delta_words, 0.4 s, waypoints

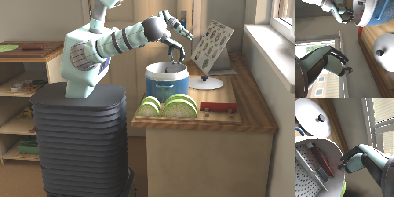R 123 405 1463, -2 92 -39, 100 0 -4, 12, tips 13 27 105, 18 52 105, 4 52 105. L 218 345 1711, 76 64 -11, -7 25 96, 20, tips 13 -23 104, 17 -56 106, 3 -56 106. Base. Camera 589, -1 37 93, 100 3 0

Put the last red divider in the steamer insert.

R right 59 down 1 near 74 ccw 28 open 2t500500500i500501500m500501500 L right 0 tipaway 0 open 1t500501500 B500500500
